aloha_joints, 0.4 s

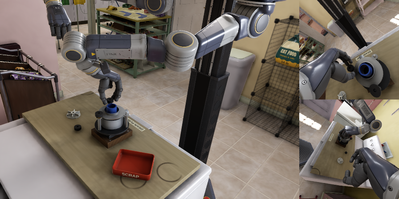R joints 68 94 -84 75 126 -84 -70, 480 -328 273, 0 0 -100, 22 98 0, 16, tips 17 25 107, 17 68 108, 6 43 74, -10 40 66, -22 39 60. L joints -15 77 -68 26 92 -114 -133, 476 -45 144, 0 -1 -100, 100 5 0, 28, tips 15 -25 125, 24 -68 125, 6 -68 125, -10 -40 66, -21 -39 59. Torso joints 724. Base. Camera 913 550 567, -64 -59 -49, -71 70 7
[-0.259, 1.348, -1.195, 0.457, 1.604, -1.993, -2.316, 0.29, 0.015, -0.025, 0.125, 0.024, -0.068, 0.125, 0.006, -0.068, 0.125, -0.010, -0.040, 0.066, -0.021, -0.039, 0.059, 1.189, 1.632, -1.458, 1.308, 2.206, -1.467, -1.220, 0.16, 0.017, 0.025, 0.107, 0.017, 0.068, 0.108, 0.006, 0.043, 0.074, -0.010, 0.040, 0.066, -0.022, 0.039, 0.060, 0.724, 0.000, 0.000, 0.000]

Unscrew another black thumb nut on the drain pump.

[-0.246, 1.340, -1.187, 0.474, 1.607, -1.982, -2.281, 0.23, 0.015, -0.030, 0.125, 0.024, -0.065, 0.125, 0.006, -0.065, 0.125, -0.010, -0.040, 0.066, -0.021, -0.039, 0.059, 1.189, 1.632, -1.458, 1.307, 2.206, -1.468, -1.222, 0.16, 0.017, 0.025, 0.107, 0.017, 0.068, 0.108, 0.006, 0.043, 0.075, -0.011, 0.040, 0.066, -0.021, 0.039, 0.060, 0.724, 0.000, 0.000, 0.000]
